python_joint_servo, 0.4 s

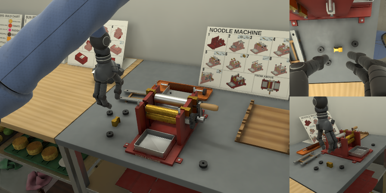R joints -16 124 2 126 -57 17 -5, 533 -537 131, 0 0 -100, -78 63 0, 47, tips 0 -36 177, 15 34 178, -15 34 178. Torso joints 661. Base. Camera -506 -666 760, 85 -1 -52, -7 -99 -11
arm.servo_j([-0.278, 2.169, 0.027, 2.202, -0.998, 0.289, -0.084])
arm.gripper.move(0.047)
arm.move_thumb(0.000, -0.036, 0.177)
arm.move_index(0.015, 0.034, 0.178)
arm.move_middle(-0.015, 0.034, 0.178)
torso.move(0.661)
base.move(0.000, 0.000, 0.000)

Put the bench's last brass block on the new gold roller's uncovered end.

arm.servo_j([-0.378, 2.148, 0.041, 2.200, -0.945, 0.209, 0.067])
arm.move_thumb(0.000, -0.035, 0.177)
arm.move_index(0.015, 0.035, 0.178)
arm.move_middle(-0.015, 0.033, 0.178)
